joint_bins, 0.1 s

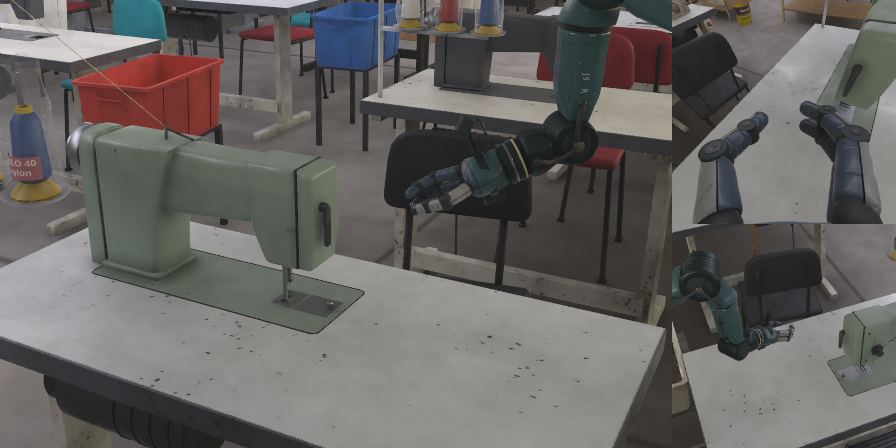R joints -61 77 60 118 130 64 -86, 559 160 245, 77 49 -40, 52 -85 -3, 28, tips 0 -22 122, 10 21 123, -10 21 123. Torso joints 814. Camera 90 1220 685, 46 -80 -38, -87 -49 -1

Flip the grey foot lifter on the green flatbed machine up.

126 122 128 122 146 116 133 72 128 128 128 128 128 128 128 128 128 128
